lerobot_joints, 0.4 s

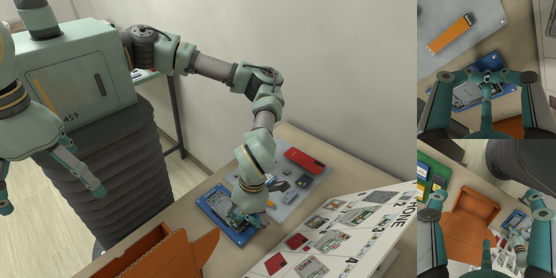R joints 151 27 -126 131 -66 71 145, 312 -120 299, 0 0 -100, 0 100 0, 142, tips 0 -82 147, 71 41 147, -71 41 147. L joints 71 39 -83 100 -139 106 26, 492 198 17, 0 0 -100, 100 -2 0, 12, tips 0 14 132, 12 -7 133, -13 -7 132. Torso joints 399. Base. Camera 684 -86 608, -57 48 -66, 67 75 -4
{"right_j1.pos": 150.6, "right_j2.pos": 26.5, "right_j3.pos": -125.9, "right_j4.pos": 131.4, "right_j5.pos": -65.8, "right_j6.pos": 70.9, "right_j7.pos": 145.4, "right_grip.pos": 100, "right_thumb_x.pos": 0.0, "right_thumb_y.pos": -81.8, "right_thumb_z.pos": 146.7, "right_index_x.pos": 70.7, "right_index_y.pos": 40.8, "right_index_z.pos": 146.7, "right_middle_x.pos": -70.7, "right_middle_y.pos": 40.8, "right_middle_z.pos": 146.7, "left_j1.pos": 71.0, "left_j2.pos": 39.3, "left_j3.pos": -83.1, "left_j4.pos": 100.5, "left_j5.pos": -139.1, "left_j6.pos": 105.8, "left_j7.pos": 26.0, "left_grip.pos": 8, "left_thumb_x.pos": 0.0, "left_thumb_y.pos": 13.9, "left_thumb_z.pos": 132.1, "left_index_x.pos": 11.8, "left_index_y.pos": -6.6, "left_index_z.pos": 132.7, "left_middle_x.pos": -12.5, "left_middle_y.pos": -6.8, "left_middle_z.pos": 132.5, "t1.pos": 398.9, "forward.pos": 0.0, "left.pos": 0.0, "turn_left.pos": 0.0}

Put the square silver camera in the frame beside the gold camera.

{"right_j1.pos": 150.6, "right_j2.pos": 26.5, "right_j3.pos": -125.9, "right_j4.pos": 131.4, "right_j5.pos": -65.8, "right_j6.pos": 70.9, "right_j7.pos": 145.3, "right_grip.pos": 100, "right_thumb_x.pos": 0.0, "right_thumb_y.pos": -81.8, "right_thumb_z.pos": 146.7, "right_index_x.pos": 70.7, "right_index_y.pos": 40.8, "right_index_z.pos": 146.8, "right_middle_x.pos": -70.7, "right_middle_y.pos": 40.8, "right_middle_z.pos": 146.8, "left_j1.pos": 70.7, "left_j2.pos": 39.3, "left_j3.pos": -83.2, "left_j4.pos": 100.3, "left_j5.pos": -139.2, "left_j6.pos": 105.4, "left_j7.pos": 25.9, "left_grip.pos": 0, "left_thumb_x.pos": 0.0, "left_thumb_y.pos": 12.0, "left_thumb_z.pos": 130.9, "left_index_x.pos": 8.8, "left_index_y.pos": -4.6, "left_index_z.pos": 130.5, "left_middle_x.pos": -9.5, "left_middle_y.pos": -4.8, "left_middle_z.pos": 130.4, "t1.pos": 398.9, "forward.pos": 0.2, "left.pos": -0.1, "turn_left.pos": 0.0}
